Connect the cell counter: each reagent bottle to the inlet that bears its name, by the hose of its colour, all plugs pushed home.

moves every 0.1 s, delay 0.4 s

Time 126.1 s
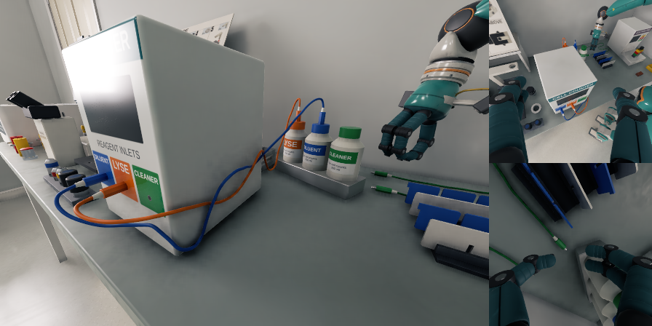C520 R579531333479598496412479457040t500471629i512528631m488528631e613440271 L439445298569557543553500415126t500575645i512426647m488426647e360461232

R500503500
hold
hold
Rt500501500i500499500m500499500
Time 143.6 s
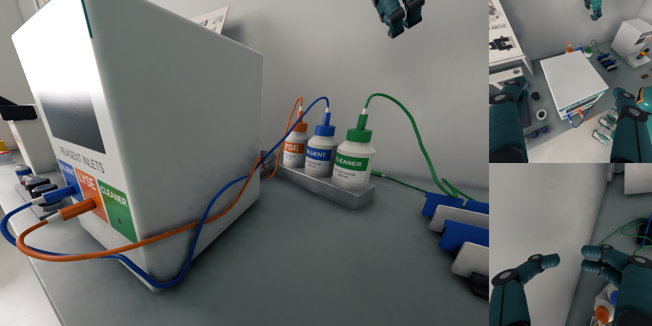C519 R572468351567568530488549414028t500477630i512522631m488522631e588423281 L439444299569557543553500415126t500575645i512426647m488426647e361461233

R520507502504513510500e509499495
R522508502505516513500i500505500
R523510500505519515500
R522512497504520515500
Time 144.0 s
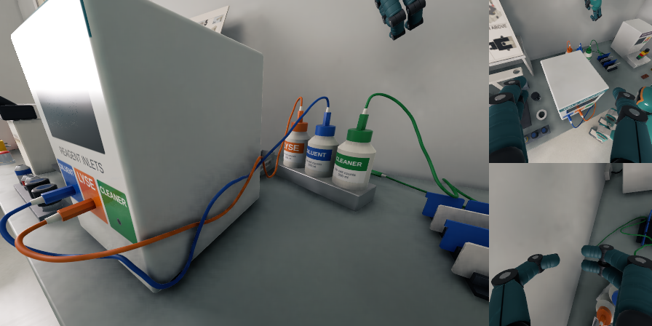C519 R575469351565571527481550415032t500475630i512524631m488524631e589422280 L439444299569557543553500415126t500575645i512426647m488426647e361461233

R521514495503521516500
R520516493503521516500
R520520491502522516500
R519523489501522516500
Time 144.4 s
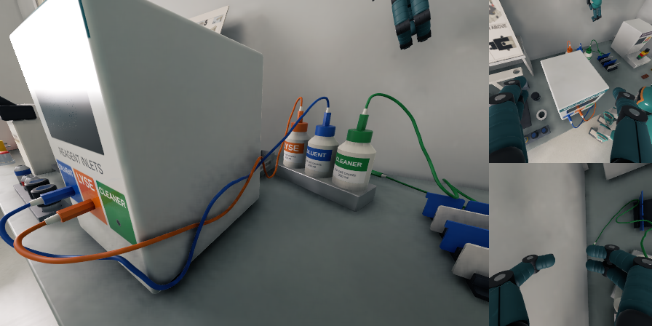C519 R583473350557581517453549426042t500470630i512529631m488529631e593424279 L439445299569557543553500415126t500575645i512426647m488426647e361461233

R518529489500522515500
R516533490500522515500
R514540492500521514500
R512545494501521514500
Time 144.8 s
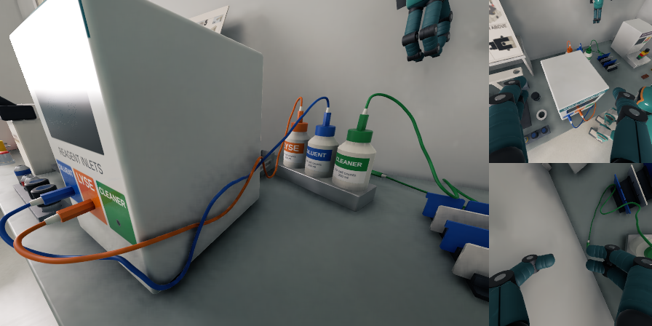C519 R592481347539592504422536449042t500470630i512529631m488529631e601429277 L439445299569557543553500415126t500575645i512426647m488426647e361461233

R508548499502520512500
R503549504503517510500
R497549510504513507500
R493548514505511505500
